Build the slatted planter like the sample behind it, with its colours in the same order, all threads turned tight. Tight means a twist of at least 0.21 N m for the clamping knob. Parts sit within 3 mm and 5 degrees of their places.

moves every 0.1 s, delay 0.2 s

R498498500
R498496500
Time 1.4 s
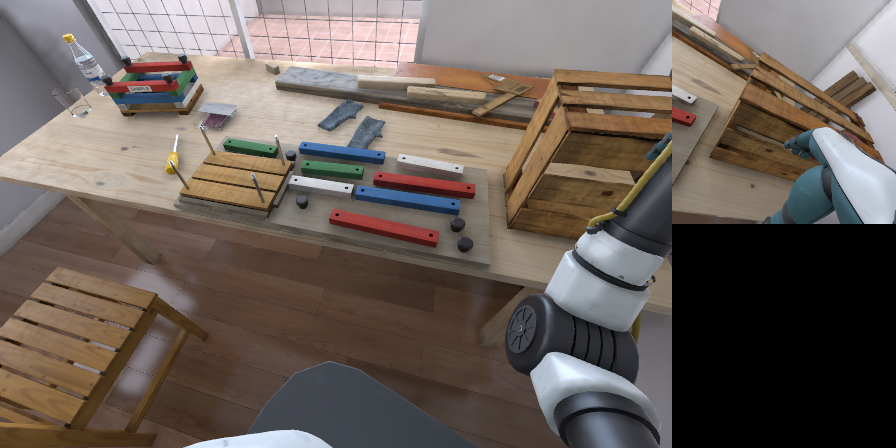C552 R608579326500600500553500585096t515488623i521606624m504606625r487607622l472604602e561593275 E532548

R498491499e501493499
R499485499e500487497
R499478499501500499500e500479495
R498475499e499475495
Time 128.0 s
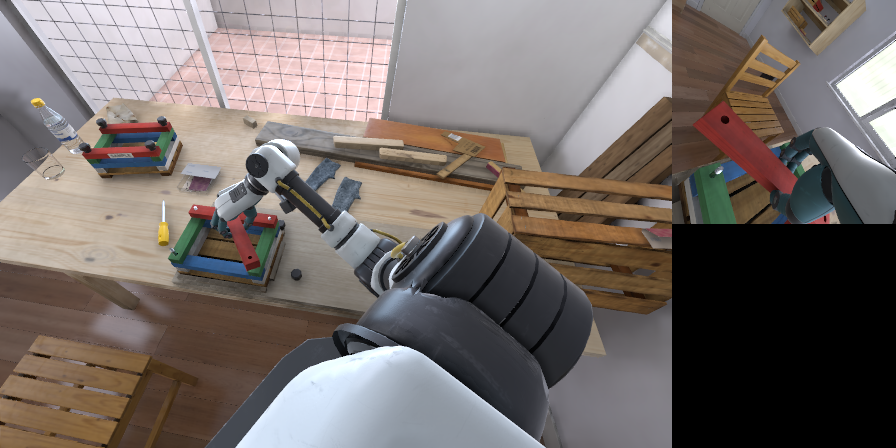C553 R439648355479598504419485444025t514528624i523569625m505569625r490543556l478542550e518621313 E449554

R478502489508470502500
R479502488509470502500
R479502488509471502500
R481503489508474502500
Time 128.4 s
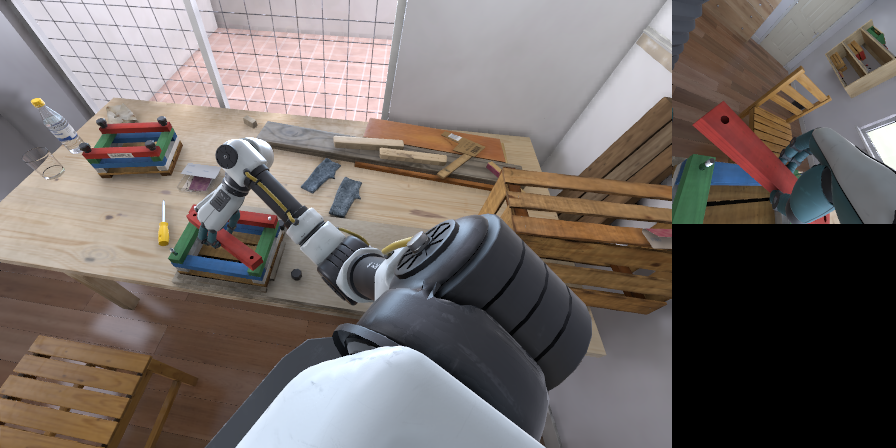C553 R430650351474597504448490415025t514528624i523569625m505569625r490543556l478542550e501618313 E449554

R484504491507478502500
R490508494505485501500
R495511496503492500500
R499510498
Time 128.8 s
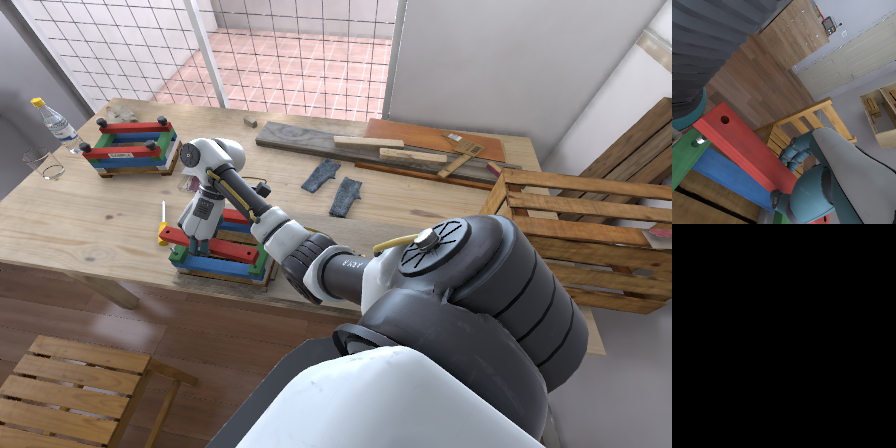C553 R423652347470595505479498402025t513528624i523569625m505569625r490543556l478542550e490614311 E449554

R500505499
hold
hold
hold
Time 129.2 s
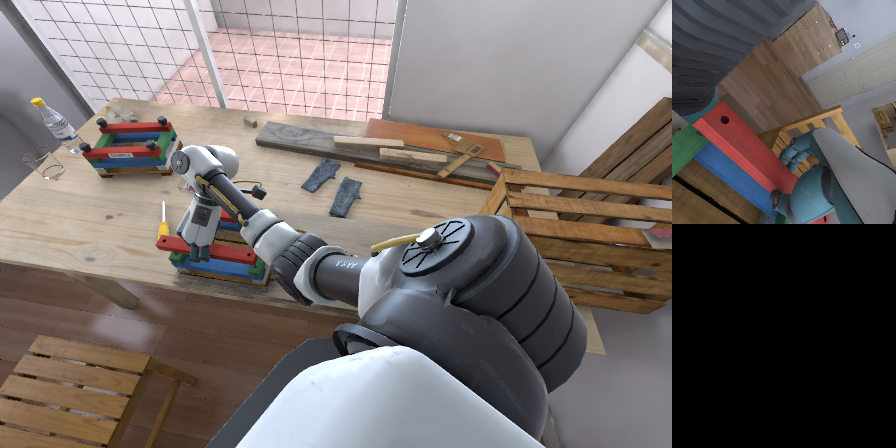C553 R422656347470595505483500401025t513528624i523569625m505569625r490543556l478542550e488613310 E449554

hold
hold
R501498498
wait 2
R501497499
hold
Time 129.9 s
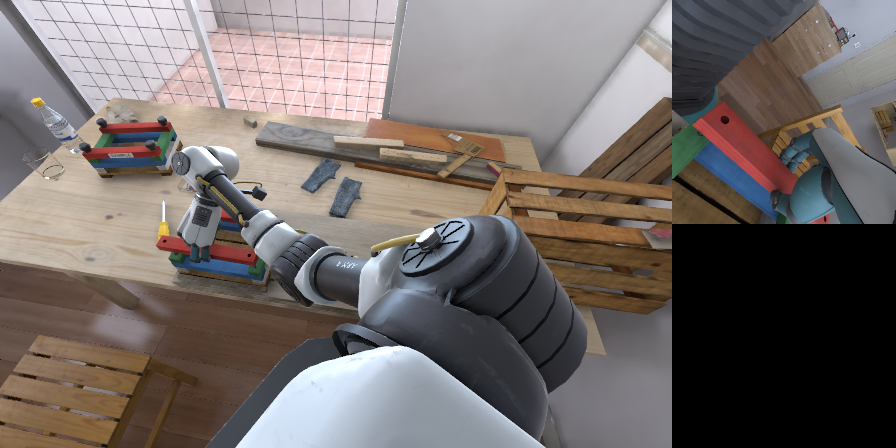C553 R422656347470595505483500401025t513528624i523569625m505569625r490543556l478542550e489613310 E449554

hold
R500500498501500500500
R501502497502500498500
R501503497503499498500
R500503498
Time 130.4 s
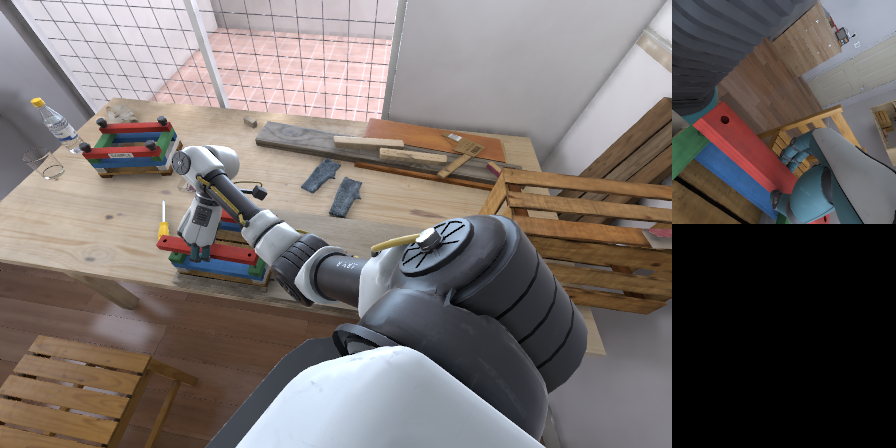C553 R422656347470595506483501401025t513528624i523569625m505569625r490543556l478542550e489614309 E449554

R500504498
R500504498
R500504498
R500504499t504534486i498480493m500481492
